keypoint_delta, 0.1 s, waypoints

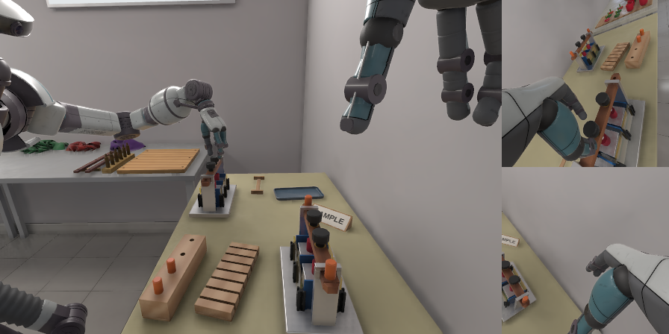R 153 31 247, 0 100 0, 93 0 37, 119, tips 21 -14 152, 30 130 154, 6 130 155. L -142 275 978, 0 100 0, -67 0 74, 25, tips 22 -26 153, 22 -90 155, 8 -54 92. Base. Camera 461, -1 32 95, 100 2 0

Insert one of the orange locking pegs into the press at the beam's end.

R499500500501500500501499500t500500500i500500500m500500500 L498474473505500495495501505t499495500i500505500m500500500 B500499500
